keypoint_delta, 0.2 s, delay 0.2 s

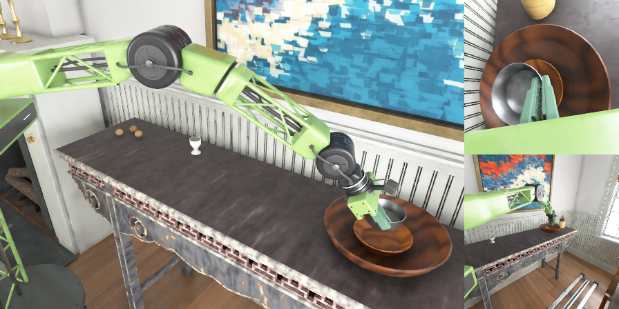R 387 595 694, 61 78 -14, -40 14 -91, 5. Base. Camera 688, 0 48 87, 100 1 0

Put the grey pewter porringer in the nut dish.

R502503499499500495502499504 B500500500
